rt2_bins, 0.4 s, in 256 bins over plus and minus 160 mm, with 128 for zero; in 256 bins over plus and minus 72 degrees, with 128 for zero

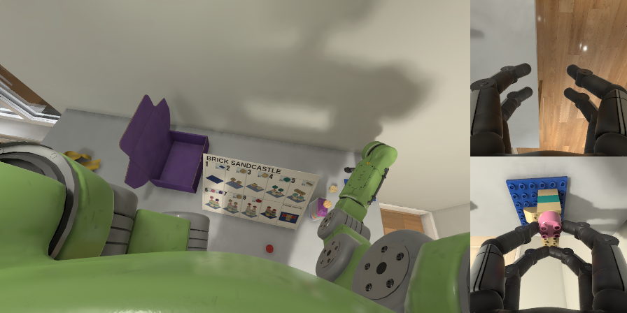R 474 -501 91, 5 -39 -92, 100 5 3, 24, tips 18 -17 146, 18 23 146, -18 5 141, -18 -4 141. L 35 507 220, 0 0 -100, -100 0 0, 46, tips 18 31 147, 18 -31 147, -18 -31 147, -18 31 147. Base. Camera 90 14 883, 45 8 -89, 17 -98 0

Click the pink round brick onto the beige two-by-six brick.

0 130 126 138 128 127 128 203 127 101 142 128 168 151 128 152 144 128 104 144 129 127 128 128 128 128 162 128 128 128 128 128 128 128 128 128 128 128 128 128 128 128
